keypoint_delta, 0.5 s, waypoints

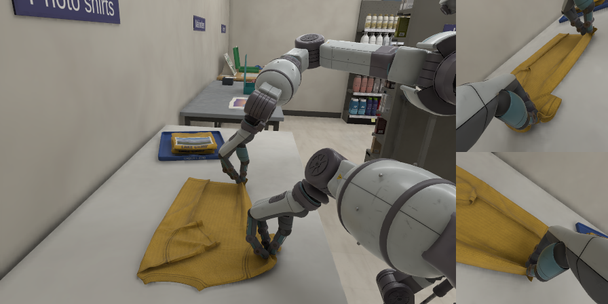R 49 450 943, 25 97 -3, -96 25 14, 0, tips 20 47 154, 29 59 154, 7 60 154. L 110 471 605, -1 100 0, 95 0 -31, 0, tips 20 -48 153, 29 -59 154, 5 -61 155. Base. Camera 494, 1 36 93, 100 -3 0

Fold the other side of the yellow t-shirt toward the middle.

R500500500t505534485i499481491m499489494 L465470500523497499522501496t505468486i500519491m502511494 B500500500
